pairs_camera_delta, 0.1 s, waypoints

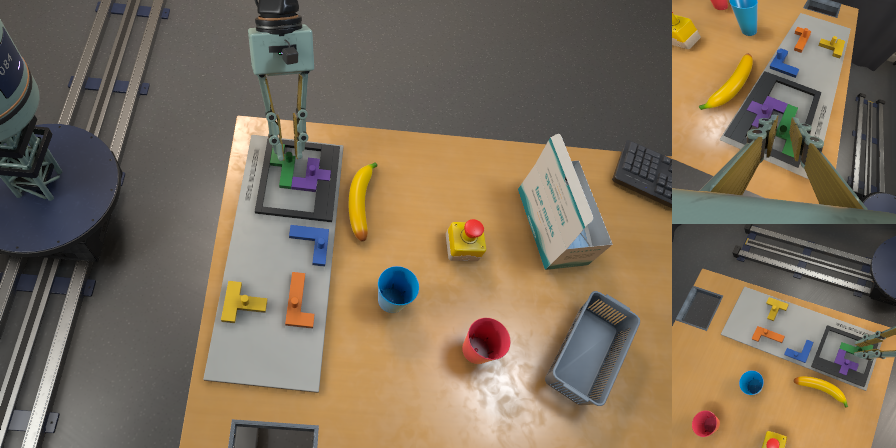R -100 -164 1204, 4 89 46, -98 12 -15, 26. Camera 1057, 8 -46 -88

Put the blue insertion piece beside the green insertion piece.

position x=+11 y=+7 z=-34 rotation rx=+0.4 ry=+0.1 rz=-0.4 grip=+18
